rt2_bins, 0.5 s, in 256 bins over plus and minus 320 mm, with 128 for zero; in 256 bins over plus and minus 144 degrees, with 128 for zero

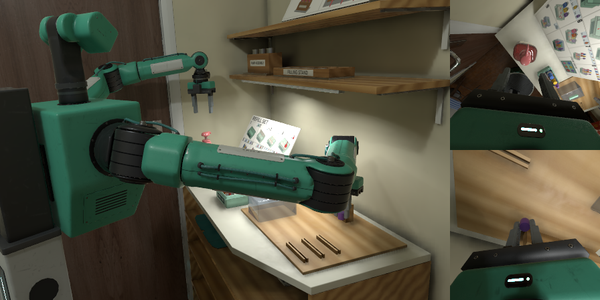R 652 -423 855, -1 0 -100, -10 100 0, 21. L 698 251 1129, 1 0 -100, 33 -94 1, 64. Base. Camera -316 -936 1347, 67 70 -25, 71 -70 -6

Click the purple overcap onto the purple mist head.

0 124 175 149 128 128 128 255 128 128 128 128 128 128 107 128 128 128
